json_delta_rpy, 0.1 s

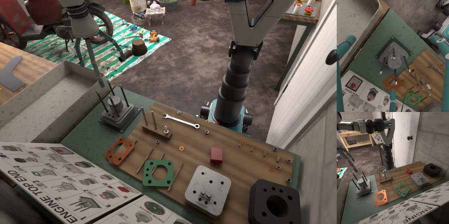R 385 -523 225, 0 0 -100, 0 100 0, 175, tips 0 -96 200, 83 48 200, -83 48 200. Base. Camera 846 -64 662, -57 -25 -78, -32 94 -7

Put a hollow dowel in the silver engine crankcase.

{"arm": {"position": {"x": 0.4, "y": 4.4, "z": -0.2}, "rotation": {"roll": 0.0, "pitch": 0.0, "yaw": -0.2}, "thumb": {"thumb_x": 0.0, "thumb_y": 2.0, "thumb_z": 0.0}, "index": {"index_x": -2.0, "index_y": -1.0, "index_z": 0.0}, "middle": {"middle_x": 2.0, "middle_y": -1.0, "middle_z": 0.0}}}
